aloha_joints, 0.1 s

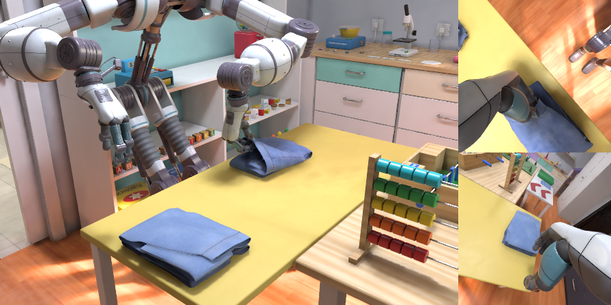R joints -28 64 52 122 -120 66 -153, 466 -611 204, -10 1 -100, 97 -24 -10, 69, tips 21 14 153, 30 102 154, 6 103 155. L joints 96 6 -95 95 68 -94 -10, 543 -128 89, 14 71 -69, 13 68 72, 0, tips 21 -50 154, 30 -64 155, 6 -63 154. Torso joints 458. Base. Camera 1345 -1261 635, -57 73 -39, 79 61 -2
[1.676, 0.110, -1.659, 1.658, 1.193, -1.638, -0.181, 0.00, 0.021, -0.050, 0.154, 0.030, -0.064, 0.155, 0.006, -0.063, 0.154, -0.491, 1.112, 0.908, 2.134, -2.088, 1.155, -2.678, 0.58, 0.021, 0.014, 0.153, 0.030, 0.102, 0.154, 0.006, 0.103, 0.155, 0.458, 0.000, 0.000, 0.000]

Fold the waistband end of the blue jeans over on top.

[1.675, 0.082, -1.653, 1.606, 1.193, -1.645, -0.160, 0.00, 0.025, -0.084, 0.139, 0.028, -0.041, 0.145, 0.007, -0.054, 0.150, -0.491, 1.112, 0.908, 2.134, -2.088, 1.154, -2.678, 0.58, 0.021, 0.013, 0.153, 0.030, 0.103, 0.154, 0.006, 0.102, 0.155, 0.458, 0.000, 0.000, 0.000]
